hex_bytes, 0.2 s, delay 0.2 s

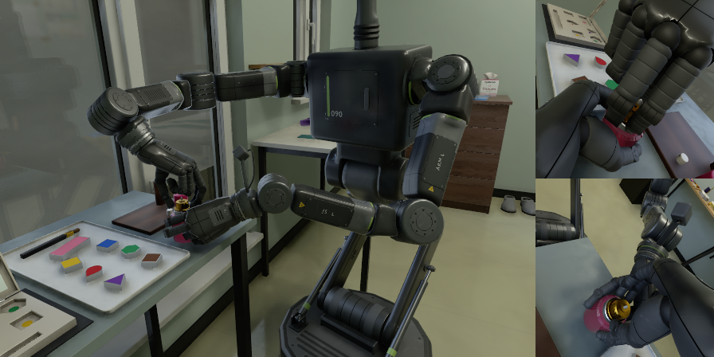R -187 283 697, 2 100 1, 100 -2 2, 32, tips 15 23 124, 24 70 125, 6 71 126, -10 40 66, -21 39 59. L -199 336 705, -71 46 54, 61 0 80, 36, tips 15 -19 124, 24 -68 125, 6 -73 125, -11 -43 56, -22 -42 51. Base. Camera 369, -1 32 95, 100 2 0

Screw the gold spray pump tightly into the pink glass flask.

8077F480A800800800A9F800800800800800800800800800800800800800800800800800800800800800C75800800800800800800800800800800800800800800800800800800
